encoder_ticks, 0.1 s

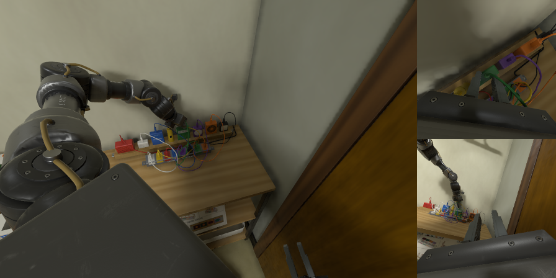R joints -8 25 -42 105 -6 32 -19, 360 -25 168, 50 78 38, 62 -63 48, 25. L joints 73 77 -101 90 -35 -17 111, 519 613 120, 49 12 -87, 24 -97 0, 24. Torso joints 812. Base. Head 43 46. Camera 109 55 729, 51 47 -72, 68 -74 0
1956,2332,1566,3240,1981,2415,1836,25,2874,2925,904,3074,1654,1860,3314,24,812,0,0,2048,2533,2572

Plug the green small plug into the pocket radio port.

1956,2332,1566,3240,1981,2416,1836,25,2885,2938,911,3094,1636,1856,3318,24,812,0,0,2048,2532,2573
